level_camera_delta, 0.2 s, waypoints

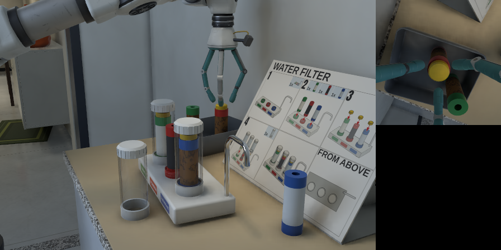R 94 264 1121, 0 100 0, -94 0 -35, 46, tips 0 -30 199, 26 15 199, -25 15 199. Base. Camera 409, 0 29 96, 100 1 0

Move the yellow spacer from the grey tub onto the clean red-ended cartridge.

R500511500500500500493t500504500i496498500m502499500 B500500500
